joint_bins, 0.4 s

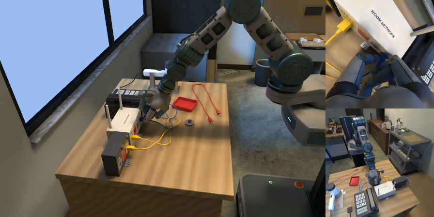R joints -22 17 36 109 3 6 95, 721 89 48, 50 -1 -87, -1 -100 0, 12, tips 0 -12 157, -16 0 127, 0 18 161, 23 0 96. Torso joints 565. Camera 493 911 638, 16 -83 -54, -99 -17 -3

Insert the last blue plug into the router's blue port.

128 128 128 128 128 128 128 51 128 115 127 128 128 128 128 138 129 128 128 128 128
